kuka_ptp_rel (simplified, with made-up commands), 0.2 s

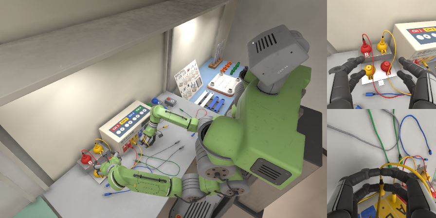R joints -17 -1 43 59 65 -110 -33, 504 61 41, 0 51 -86, 3 86 51, 0, tips 19 -8 131, 18 5 130, -18 10 129, -18 -10 129. L joints 32 -36 73 70 64 -81 65, 559 319 163, 79 -23 -58, -26 -97 2, 77, tips 18 47 147, 18 -46 147, -18 -46 147, -18 47 147. Torso joints 721. Base. Camera 59 535 977, 41 -61 -68, -82 -58 3

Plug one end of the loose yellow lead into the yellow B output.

R: PTP_REL {A1 0.38, A2 3.40, A3 -1.41, A4 -2.65, A5 -0.43, A6 0.37, A7 -1.15}
L: PTP_REL {A1 0.03, A2 -0.12, A3 0.04, A4 0.12, A5 0.04, A6 -0.03, A7 -0.01}
L: GRIP(77.2)
